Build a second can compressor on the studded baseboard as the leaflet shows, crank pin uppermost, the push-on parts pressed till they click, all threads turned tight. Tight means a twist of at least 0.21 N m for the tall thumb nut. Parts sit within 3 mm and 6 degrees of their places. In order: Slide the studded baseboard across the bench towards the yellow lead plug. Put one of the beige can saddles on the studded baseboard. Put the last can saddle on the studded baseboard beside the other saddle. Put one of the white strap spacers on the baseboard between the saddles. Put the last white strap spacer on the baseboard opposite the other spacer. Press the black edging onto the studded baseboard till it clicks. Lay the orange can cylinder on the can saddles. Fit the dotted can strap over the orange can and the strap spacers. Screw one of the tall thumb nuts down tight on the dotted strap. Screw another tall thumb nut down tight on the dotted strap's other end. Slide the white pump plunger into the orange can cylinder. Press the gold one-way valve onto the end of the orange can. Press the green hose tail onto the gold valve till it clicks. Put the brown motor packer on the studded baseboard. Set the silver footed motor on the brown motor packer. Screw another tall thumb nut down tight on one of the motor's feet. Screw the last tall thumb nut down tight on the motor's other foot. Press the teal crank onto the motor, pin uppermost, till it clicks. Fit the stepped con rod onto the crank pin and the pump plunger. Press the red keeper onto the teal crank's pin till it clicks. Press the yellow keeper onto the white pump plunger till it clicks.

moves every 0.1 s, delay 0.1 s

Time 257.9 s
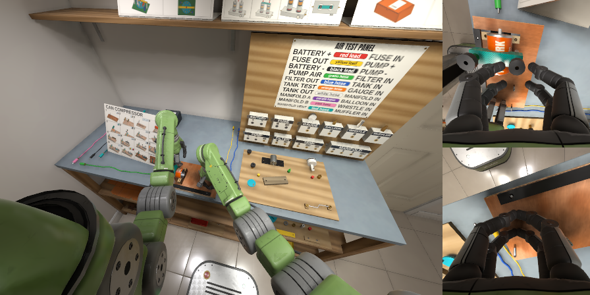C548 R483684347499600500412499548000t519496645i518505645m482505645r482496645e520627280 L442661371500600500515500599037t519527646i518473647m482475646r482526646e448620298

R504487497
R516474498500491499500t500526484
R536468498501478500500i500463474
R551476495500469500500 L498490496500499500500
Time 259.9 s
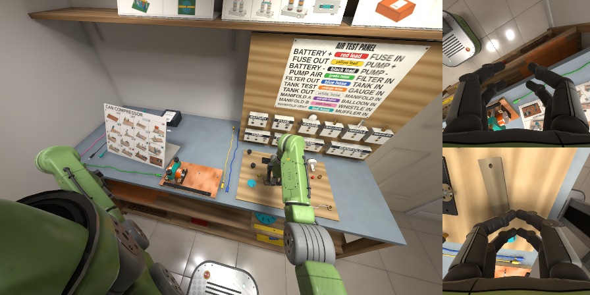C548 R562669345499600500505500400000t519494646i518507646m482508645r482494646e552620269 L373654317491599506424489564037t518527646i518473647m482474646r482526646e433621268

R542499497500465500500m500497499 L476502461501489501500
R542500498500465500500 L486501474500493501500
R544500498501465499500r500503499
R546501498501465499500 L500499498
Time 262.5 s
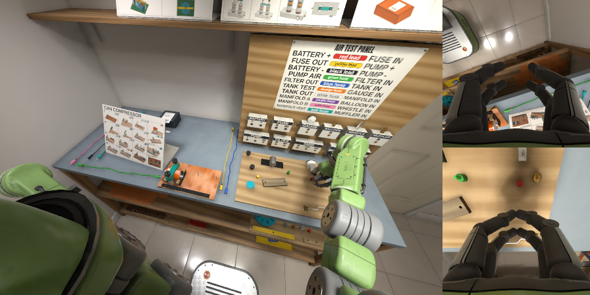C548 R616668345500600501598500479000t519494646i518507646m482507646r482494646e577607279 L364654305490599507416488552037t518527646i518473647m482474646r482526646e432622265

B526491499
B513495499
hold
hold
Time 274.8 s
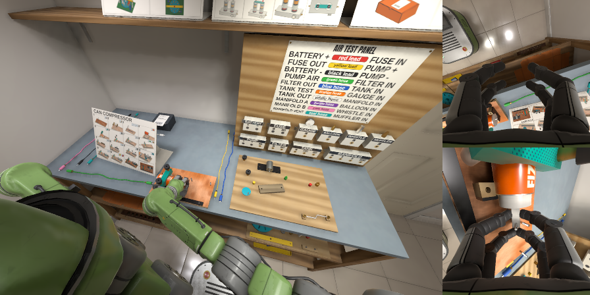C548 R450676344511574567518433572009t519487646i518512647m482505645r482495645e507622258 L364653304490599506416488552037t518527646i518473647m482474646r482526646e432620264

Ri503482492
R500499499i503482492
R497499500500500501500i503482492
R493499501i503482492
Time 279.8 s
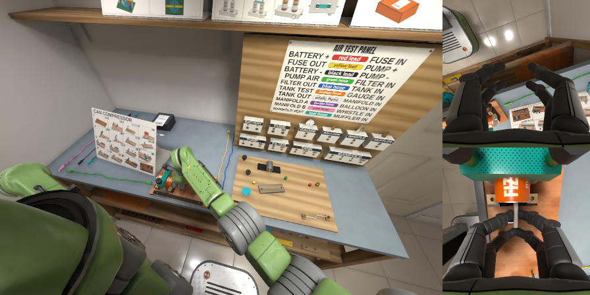C548 R446677345476596512523494597000t519491646i518508645m482504645r482494646e510612278 L364653303490599506416488552037t518527646i518473647m482474646r482526646e432620264

R497499499
R497500500
R497500500
R498499499
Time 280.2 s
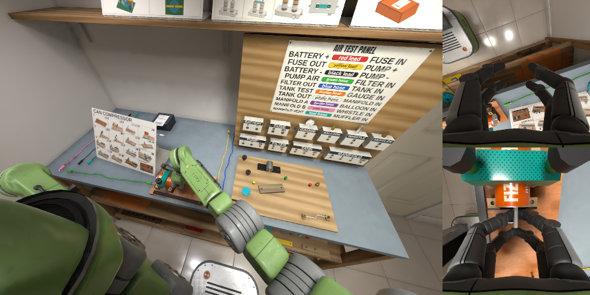C548 R445677346476596512523494597000t519491646i518508645m482504645r482494646e509611278 L364653303490599506416488552037t518527646i518473647m482474646r482526646e432621264

R499500499
hold
hold
hold
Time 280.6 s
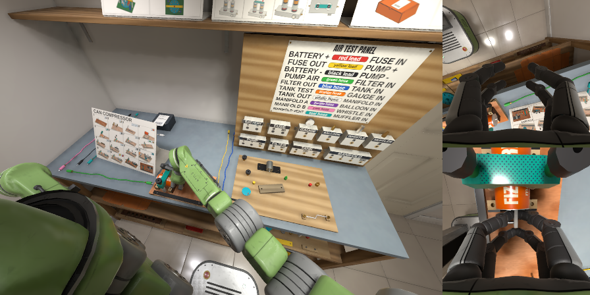C548 R444677346476596512523494597000t519491646i518508645m482504645r482494646e508610279 L364653303490599506416488552037t518527646i518473647m482474646r482526646e432620264

Rt500508496i500489495m500488494r500512494 Lt500495500i500505500m500505500r500496500
Rt500501500i500499500m500499500r500501500
Rt500499500i500501500m500501500r500499500 Lt500495500i500505500m500505500r500496500
Rt500498500i500501500m500501500r500499500 Lt500495500i500505500m500505500r500496500
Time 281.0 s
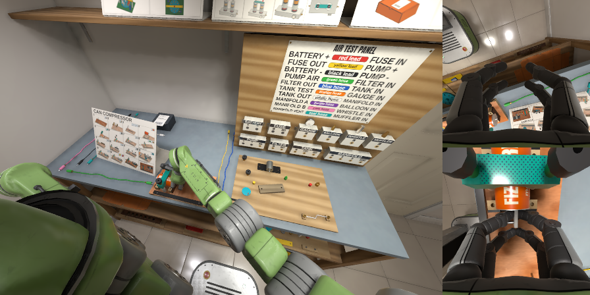C548 R444677346476596512523494597003t519490646i518509646m482505646r482493646e508610279 L364653303490599506416488552029t518522646i518477647m482478647r482523646e432620264

Ri500501499m500501499r500498499 Li500504500r500496500
Rt500497500i500502500m500502500r500498500 Lt500499500i500501500m500501500r500499500
Rt500495500i500505500m500508500r500494500 Lt500495498i500508497m500507497r500493498
Ri500505501r500494501 Lt500499500i500501500m500501500r500499500
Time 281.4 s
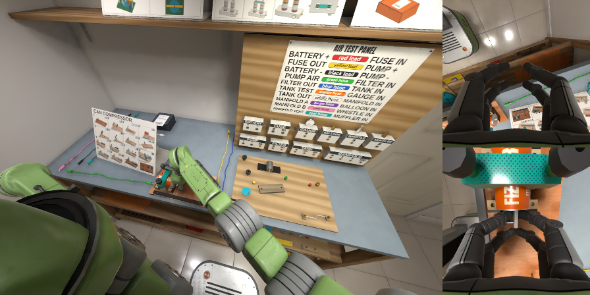C548 R444677346476596512523494597008t519487646i518511645m482508646r482491646e508611279 L364653303490599506416488552021t518518646i518481647m482481646r482520646e432620263

Rt500498501m500507501 Lt500498499i500504499m500504499r500497499
Lt500502501i500497501m500498501r500501501
Rr500498500 Lm500498501
hold
hold
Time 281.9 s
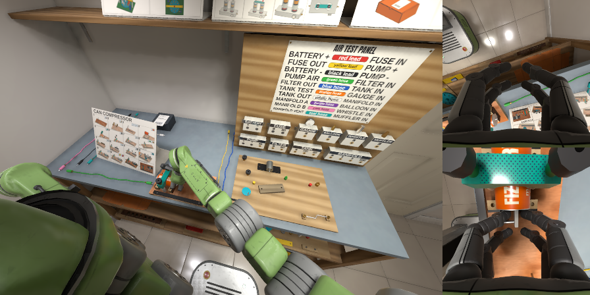C548 R444677346476596512523494597015t519484647i518515646m482515647r482485647e508611279 L364653303490599506416488552019t518517646i518483646m482483646r482518646e432620264

hold
L504497507
L508493522501501499500
R502491499 L518491535502501498500
R503478499500501500500 L531493542503501497500
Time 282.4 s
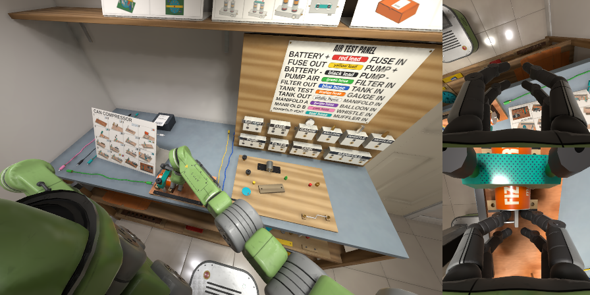C548 R444677346476596512523494597015t519484647i518515646m482515647r482484646e508611279 L365652308490599506416488553020t518518646i518482646m482482647r482518646e432619265

R511467503499506500500 L542495542503502496500
R524463508497513500500 L547496541503502496500
R539467510495519500500 L549497539503502497500
R552476508494523499500 L551499537503502497500
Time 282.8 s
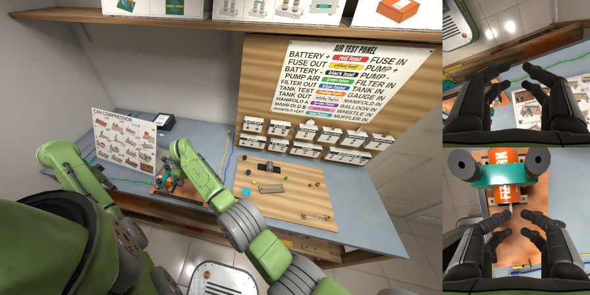C548 R449666348477597512532495595015t519484647i518515646m482515647r482484646e511608278 L381650326495599510416490554020t518518646i518482646m482482647r482518646e435616269

R559484504494525499500 L552498534503502496500
R562489501494526499500 L554498532503501496500
R563492499494526499500e527501492 L555498530503501497500
R564493498494526499500 L556499528503501497500
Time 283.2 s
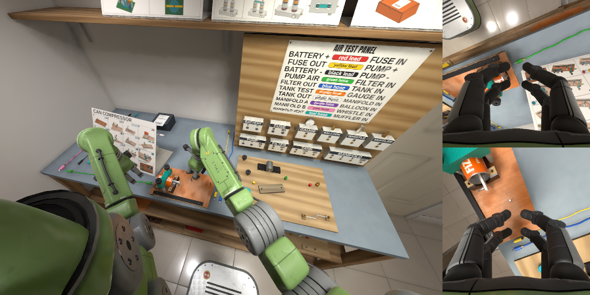C548 R472658350481598512562502578015t519484647i518515646m482516647r482484646e522609276 L402650341499599513417492556020t518518646i518482646m482482647r482518646e440614271

R563494497495526499500 L557500525503502497500
R563497495495525498500 L558501522502502497500
R563496494495524498500 L559499520502501496500
R563497492496524498500 L560499519503501496500
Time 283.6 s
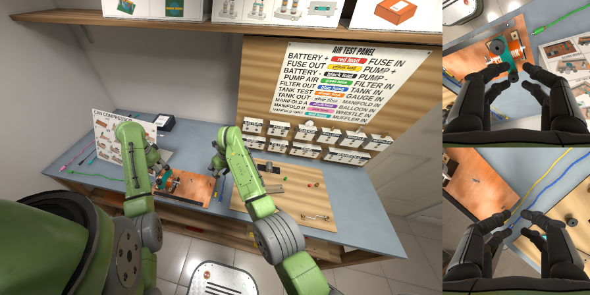C548 R498657349486598511586507550015t519484647i518515646m482516647r482484646e533612271 L426651353503599516418493557020t518518646i518482646m482482647r482518646e445615273

R563497490496524498500 L561499516503501497500
R563498489496523499500 L561499513503502497500
R563498487497523499500 L562499510
R562499485497523498500e518506488 L562499508502501497500
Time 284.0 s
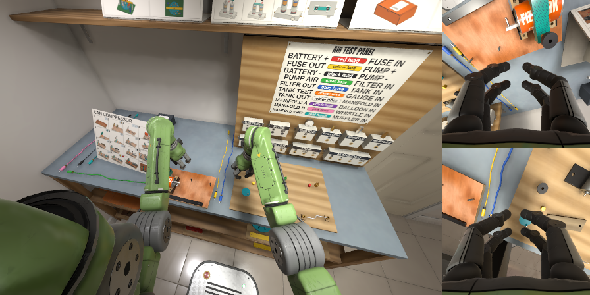C548 R524655346490599510598508518015t519484647i518515646m482516647r482484646e542613266 L452651360507598519419494558020t518518646i518482646m482482647r482518646e451615275

R562498483497522498500 L563500506503501497500
R561499482498521498500 L562500503503502497500
R560499480498521498500 L562500501502502496500
R559500477498521498500 L562500498502501496500
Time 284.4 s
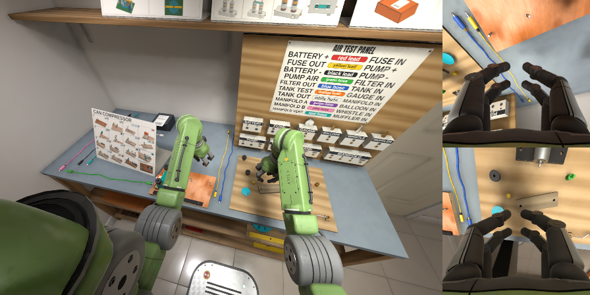C548 R549653340495599510599507486015t519484647i518515646m482516647r482484646e549614260 L478650364510597521420495560020t518518646i518482646m482482647r482518646e457614278

R559499475498521498500 L562500497503501497500
R558499474498520498500 L562500495503501497500
R557499472499520498500 L563500493503502497500
R556500469499520498500 L562500491503502496500
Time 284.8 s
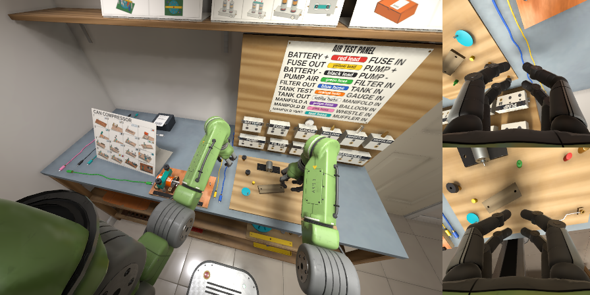C548 R574653331499600509591505458015t519484647i518515646m482516647r482484646e554614254 L504651363514596524421496561020t518518646i518482646m482482647r482518646e465613281

R555500467499520499500 L561500489503502496500
R553500465499520499500 L560501487503502496500
R552499463499520498500 L560501486503502496500
R550500462500520498500 L560501486503501496500
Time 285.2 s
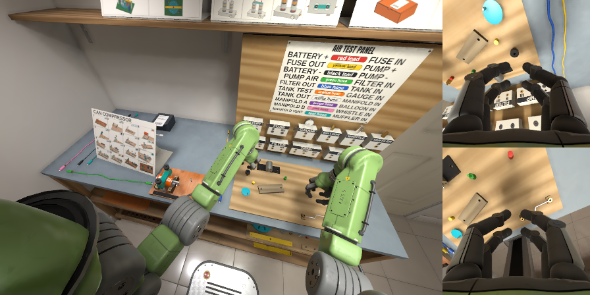C548 R597653318502600508575504434015t519484647i518515646m482516647r482484646e558614249 L531651359519594527422497563020t518518646i518482646m482482647r482518646e474613283

R548500460500520498500 L560501485503502496500
R547500458500520498500 L559502484504502496500
R545500456500520498500 L559502482504502496500
R542500455500520498500 L558502482504502495500
